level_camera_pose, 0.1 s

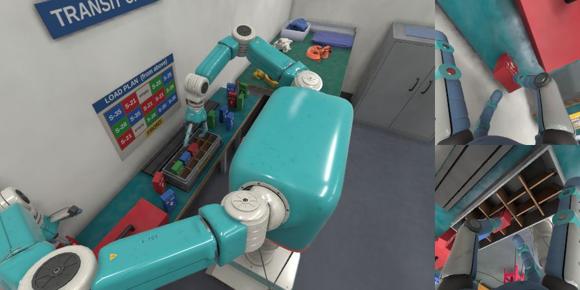R -101 609 643, -10 99 -12, 93 5 -36, 26, tips 0 -20 123, 91 0 113, 0 20 124, -92 0 112. L -473 640 225, 0 100 1, 97 1 -25, 27, tips 0 20 123, 94 0 111, 0 -20 123, -93 0 112. Base. Camera 744, -1 73 69, 100 2 0
R475652411490599488593505464026t500500500i500500500m500500500r500500500 L382660306500600501597501475027t500500500i500500500m500500500r500500500 B500500500

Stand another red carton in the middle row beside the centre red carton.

R481652425490599491599509486027i505500496m500499500r497500497 Li503500497r497500497
